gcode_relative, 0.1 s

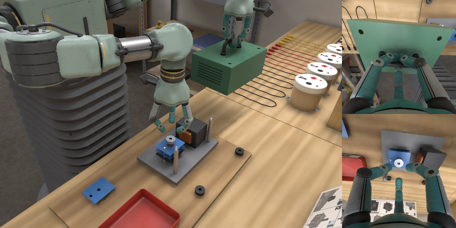R 503 7 153, 0 0 -100, 40 92 0, 36, tips 0 -26 146, 22 13 146, -23 13 147. L 501 316 295, 0 0 -100, 50 -86 0, 0, tips 0 4 146, 5 -5 146, -5 -4 147. Base. Camera 869 -458 632, -50 63 -60, 77 63 2

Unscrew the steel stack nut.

T1 G91 G1 X-0.4 Y-0.4 Z-0.4 A0.0 B0.0 C0.0 S36.1
T2 G91 G1 X0.0 Y0.0 Z0.0 A0.0 B0.0 C0.0 S47.9
